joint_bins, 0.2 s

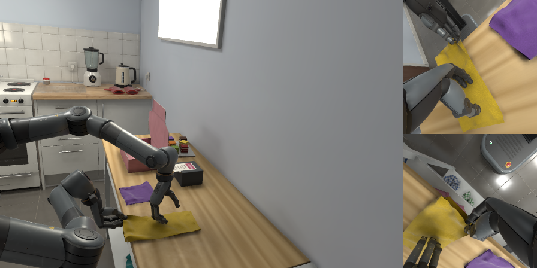R joints 68 30 -84 119 35 -90 -81, 504 60 824, 94 8 -34, -34 -4 -94, 0, tips 18 43 122, 24 57 125, 6 54 124, -13 50 121. L joints 97 33 -95 68 117 -70 -127, 674 41 840, 55 -9 -83, 83 18 54, 55, tips 17 -11 123, 27 -83 125, 6 -83 124, -16 -83 121. Torso joints 536. Base. Camera 368 -857 1478, 39 86 -32, 92 -39 9

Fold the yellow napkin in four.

128 128 128 128 128 128 128 0 128 128 128 128 128 128 128 128 128 128 128 128 132 131 130 132 129 125 131 147 128 128 128 128 128 128 128 128 128 128 128 128 128 128 128 128
